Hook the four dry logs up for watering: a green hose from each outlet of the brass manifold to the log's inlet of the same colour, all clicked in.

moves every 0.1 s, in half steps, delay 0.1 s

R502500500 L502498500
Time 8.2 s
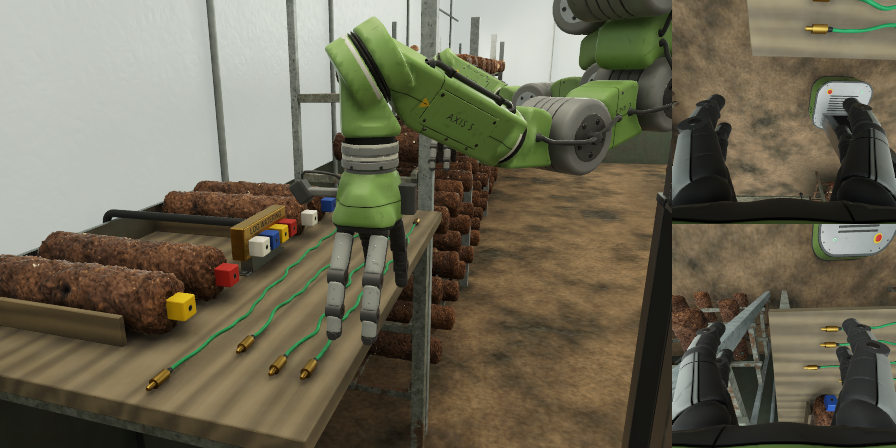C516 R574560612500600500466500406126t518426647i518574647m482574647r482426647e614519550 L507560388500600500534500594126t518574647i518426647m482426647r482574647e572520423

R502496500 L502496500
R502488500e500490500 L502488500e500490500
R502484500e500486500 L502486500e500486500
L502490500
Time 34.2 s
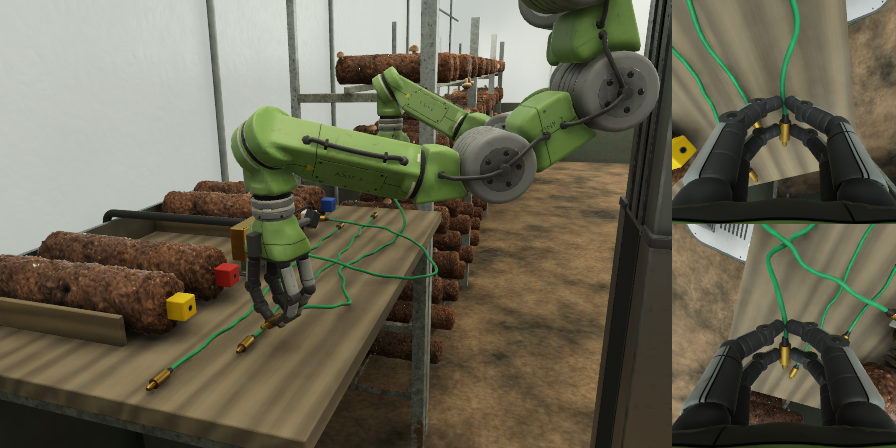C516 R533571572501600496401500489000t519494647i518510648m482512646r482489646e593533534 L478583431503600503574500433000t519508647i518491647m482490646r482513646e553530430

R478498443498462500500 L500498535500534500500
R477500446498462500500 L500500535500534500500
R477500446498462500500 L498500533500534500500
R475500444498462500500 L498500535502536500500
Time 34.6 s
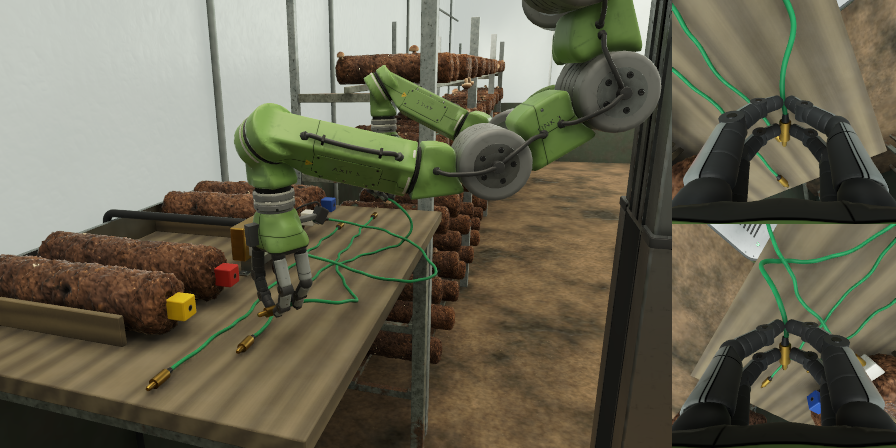C516 R528570561502600496407500462000t519494647i518509648m482512646r482489646e593531531 L477582438503600502555500417000t519508647i518491647m482490646r482513646e552529432

R473498445498462500500 L500500535502536500500
R469498448498462500500 L500500535500534500500e494488510
R468498450500462500500 L500500535500534500500
R466500453500462502500 L498498533500534502500
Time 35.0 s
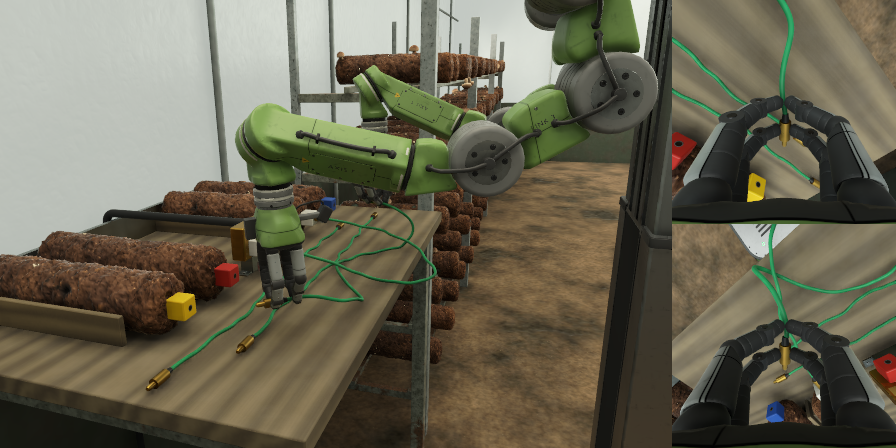C516 R522570550503600496421500438000t519494647i518509648m482512646r482489646e590530529 L477583445504600501533500405000t519508647i518491647m482490646r482513646e550528434

R464500453498462500500 L500500535502534501500
R459498456498462500500 L500498535500534500500
R456498461498462500500 L500500535500534500500
R455498465499464502500 L498500533500534500500
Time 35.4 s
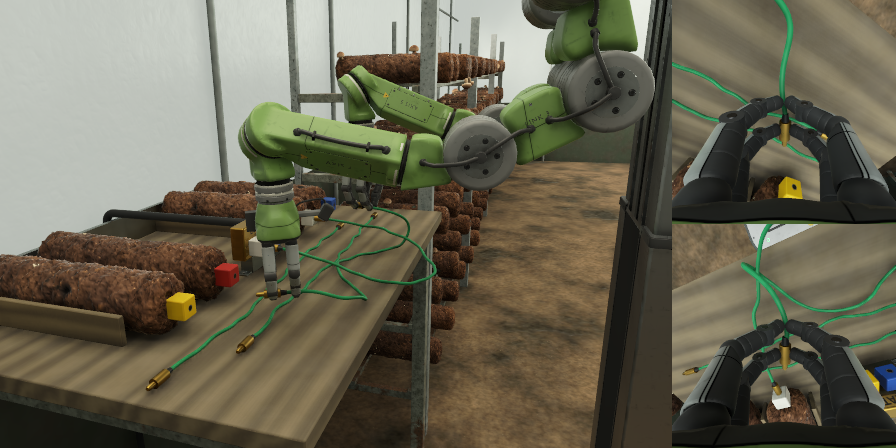C516 R514570540505600497441500419000t519494647i518509648m482512646r482490646e584529528 L476583452504600500508500400000t519508647i518491647m482490646r482513646e549526436

R451500468499466502500 L496500534500534500500
R450506471500470502500 L496500534500534500500
R448514473500476502500 L495498532502532500500
R457526483500486502500 L493498532502528500500
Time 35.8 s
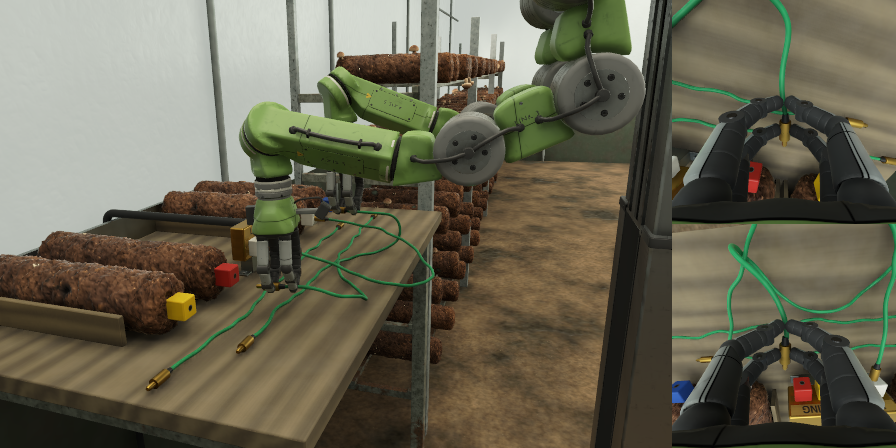C516 R504571533505600498463500407000t519494647i518509648m482512646r482490646e575527527 L475583460504600499484500401000t519508647i518491647m482490646r482513646e547525439

R466536494499494502500 L487498534500522502500
R470538505 L481500533500514502500
R470530511 L476498530500508500500
R474518512 L478498520
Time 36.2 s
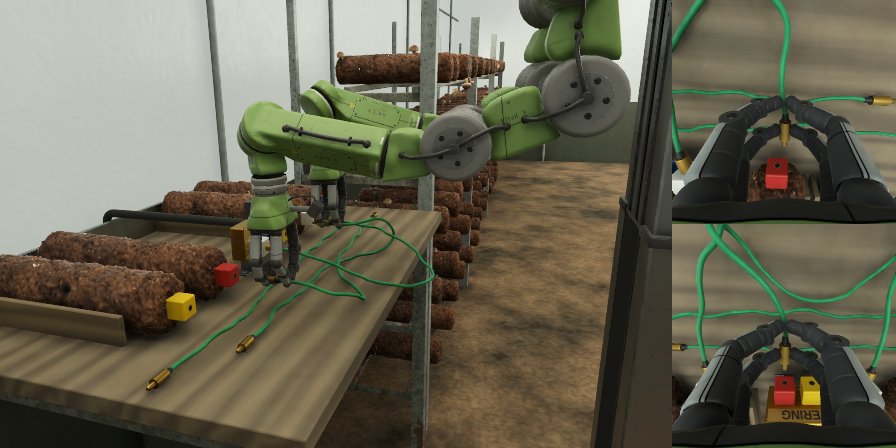C516 R495578531505600498470499405000t519494647i518509648m482512646r482490646e568529527 L472583466504600499468500405000t519508647i518491647m482490646r482513646e543524442

R481506508 L482498510
R491498504
hold
L504498499
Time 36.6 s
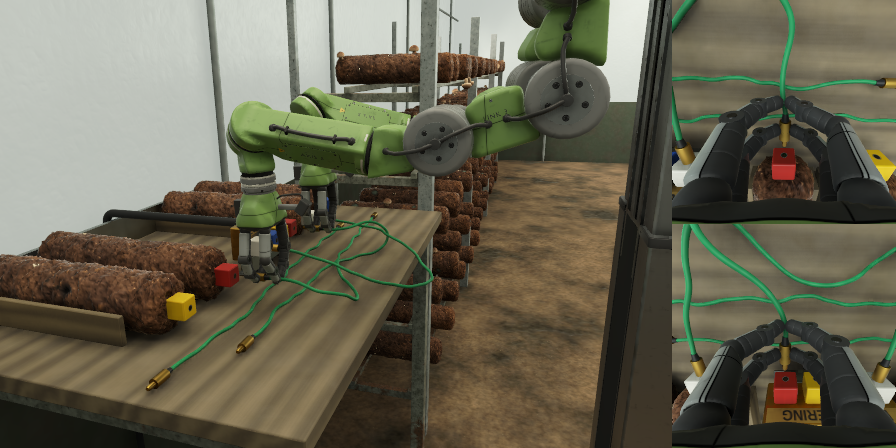C516 R490580533505600498469499405000t519494647i518509648m482512646r482490646e564528528 L468583469504600499466500406000t519508647i518491647m482490646r482513646e538523444

R504498499
hold
hold
R500498500502500500500
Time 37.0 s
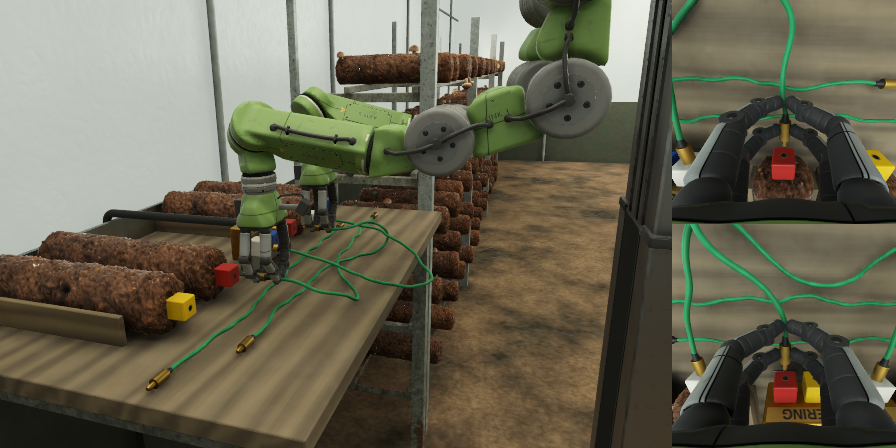C516 R491580533504600498469499405000t519494647i518509648m482512646r482490646e564528528 L468583469504600499466500406000t519508647i518491647m482490646r482513646e538523444

R502498500
R504498499500500500500
Li500555443
hold
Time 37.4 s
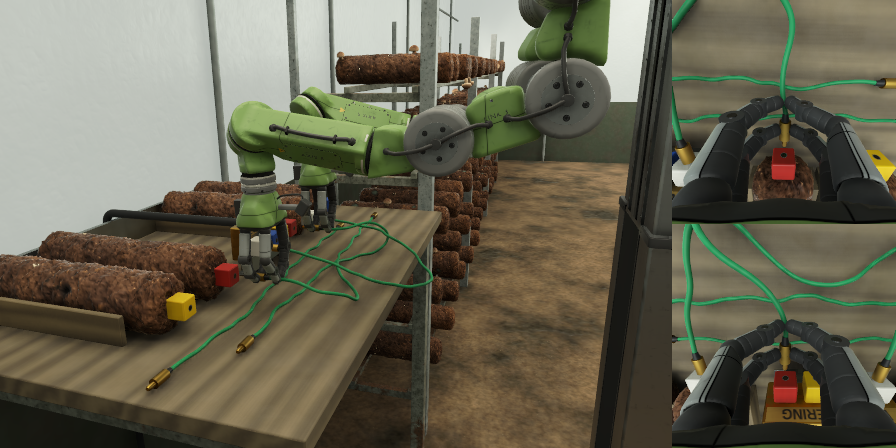C516 R490580533505600498469500405000t519494647i518509648m482512646r482490646e564528528 L468583469504600499466500406000t519508647i518492647m482490646r482513646e538523444

hold
R496500501t499543464 L496498501
R490500502 L493500504
R486500503 L489500505
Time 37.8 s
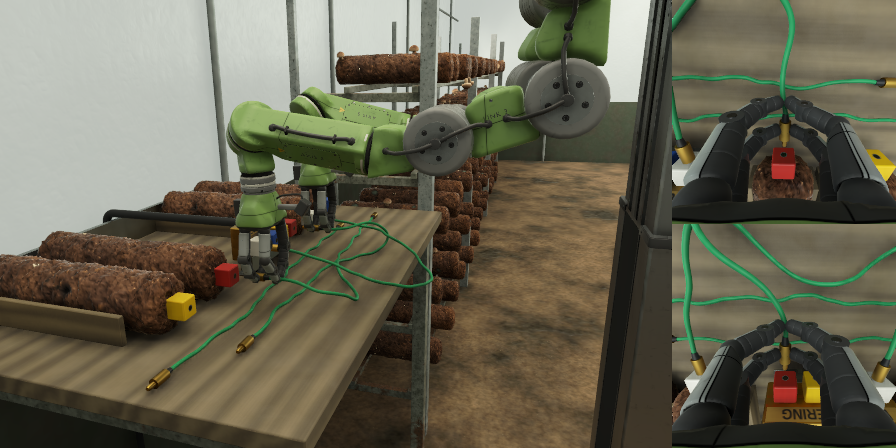C516 R490580533505600498469500405000t519494647i518509648m482512646r482490646e564528528 L467583469504600499466500406000t519508647i518492647m482490646r482513646e538523444

R489502505 L489500505
R489498505 L489498505500500502500
R491498504 L491498504
R490500502 L491498504
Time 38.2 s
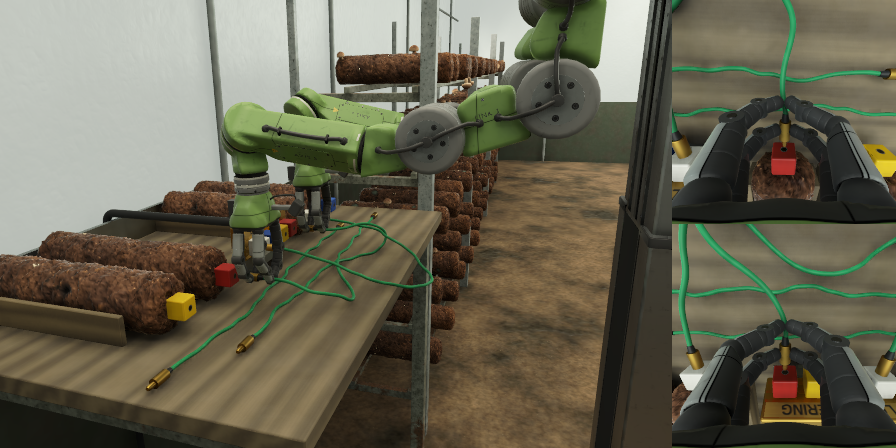C516 R487580534505600498469500405000t519494647i518509648m482512646r482490646e561527528 L464584470504600499466500406000t519508647i518492647m482490646r482513646e535522445

R494502501 L493500504
R495502503 L495504503
R495504503 L495502503
R495502503 L494500501
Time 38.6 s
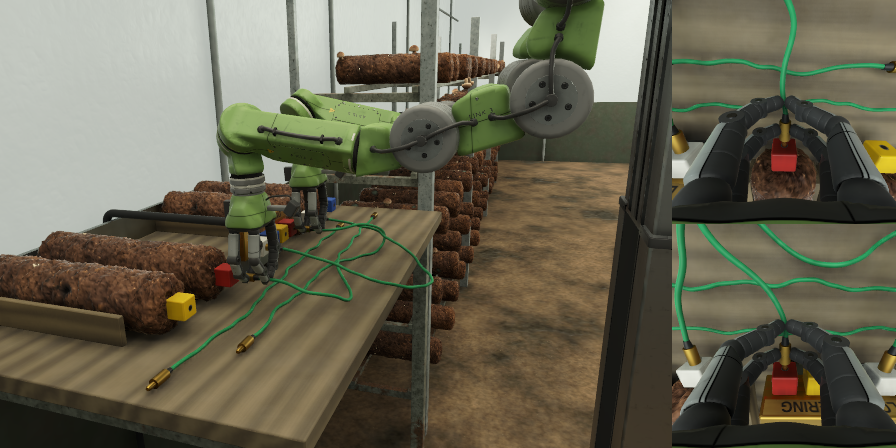C516 R485581535505600498469500405000t519494647i518509648m482512646r482490646e559526528 L462584471504600499466500406000t519508647i518492647m482490646r482513646e533522446

R495498503r500552450 L494498501
R491498504 L490498502
R485500508 L483498506
R478500511 L477498507
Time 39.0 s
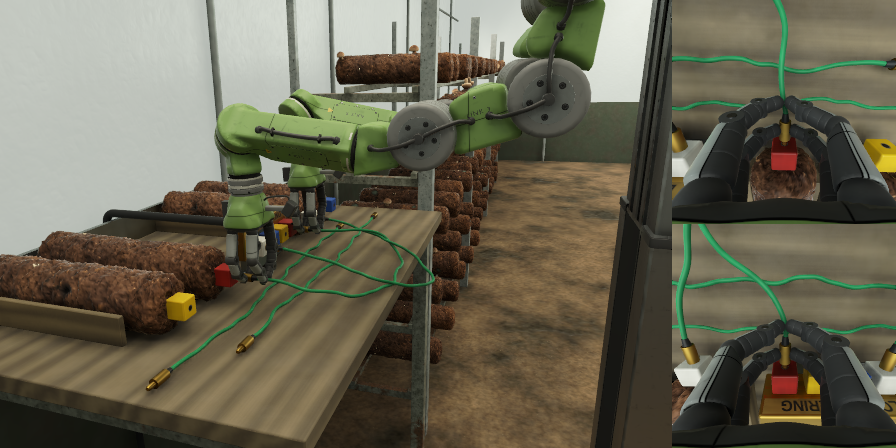C516 R484581535505600498469500405000t519494647i518509648m482512646r482490646e557526529 L462584472504600499466500406000t519508647i518492647m482490646r482513646e532521446

R474498512 L471498509
R473498515 L471498507
R469498516 L467498508
R467500516 L465500510
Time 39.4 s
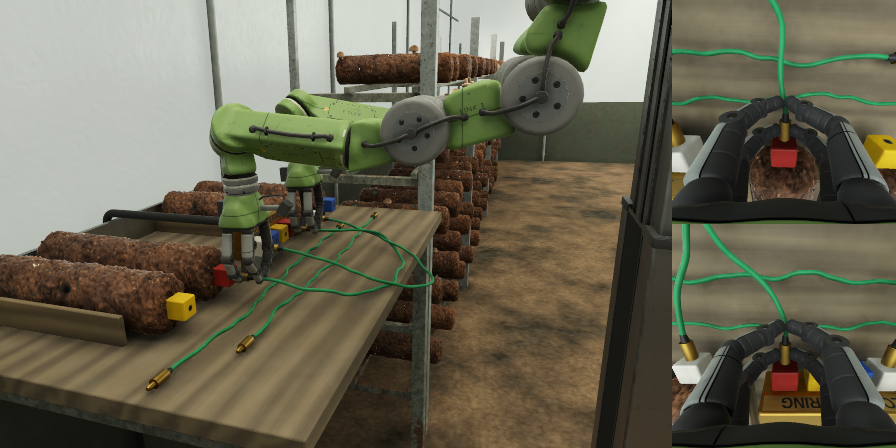C516 R482581536505600498470499405000t519494647i518509648m482513646r482490646e554524530 L460584472505600499466501406000t519508647i518492647m482490646r482513646e527520448

L465498510
R480500511 L481500505
R489500507 L490500500
R499500502 L500500500
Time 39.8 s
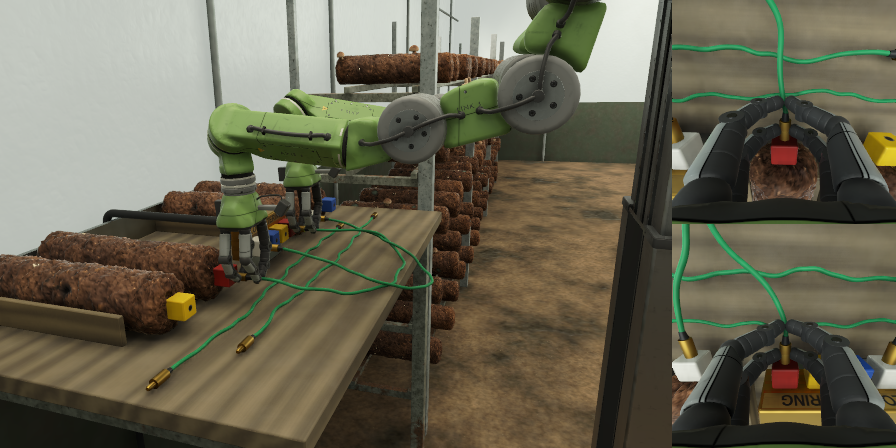C516 R482581536505600498469499405000t519494647i518510648m482513646r482490645e554524530 L459584472504600499466500406000t519508647i518492647m482490646r482513646e527520448

R506500499 L508500498
R506500499 L510500498
hold
hold
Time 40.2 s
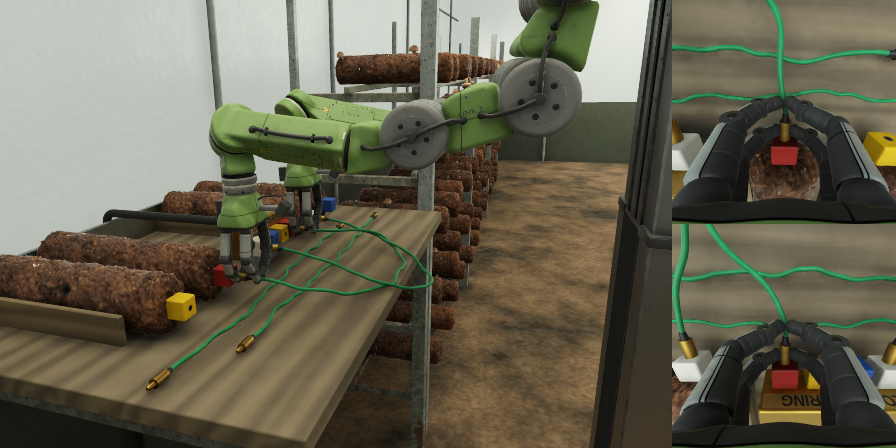C516 R482581536505600498469499405000t519494647i518510648m482513646r482490645e556525529 L459584472503600499466500406000t519508647i518492647m482490646r482513646e530521447

R504500499t499542465i500444443m500446451r500551452 Lt499458465i500555444m500551450r500447451
Rt499532476i500453461m500455466r500543467 Lt499468476i500545462m500543466r500455467
Rt499508493i500481488m500481490r500517491 Lt500491493i500518489m500517491r500481491
Rt499489499i500506498m500504500r500494500 Lt500509499i500493499m500494500r500503500
Rt499487500i500511499m500507500r500491501 Lt499511500i500488500m500490501r500506501
Rt500486501i500513500m500508501r500491501 Lt499512501i500486501m500489501r500506501
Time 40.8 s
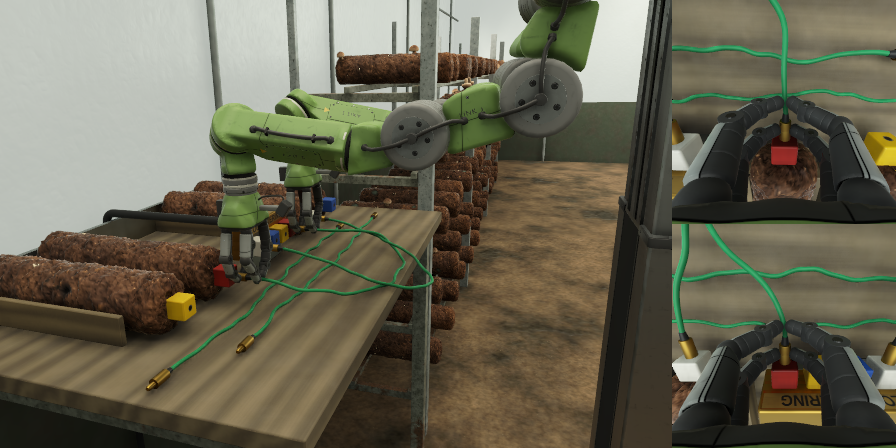C516 R482581535504600498469500405002t519492645i518509646m482513646r482488646e556525529 L459584472503600499466500406002t519510646i518492646m482489646r482514646e531521447

Rt500493501i500509501r500493501 Lt500506501i500490501r500505501
Rt500499500i500503500m500502500r500498500 Li500497500m500498500r500502500
Ri500499500 Lt500499500
Rm500499500 Lr500499500
